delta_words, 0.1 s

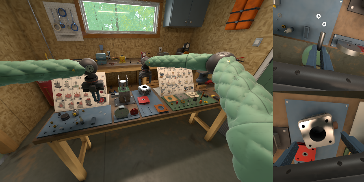R 86 392 831, 0 100 0, 85 0 52, 110. L -252 341 477, 0 100 0, 97 0 26, 10. Base. Camera 517, 0 50 86, 100 0 0

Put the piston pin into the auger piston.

R right 0 open 1 L right 31 up 37 away 29 tipaway 0 close 4 B500500500
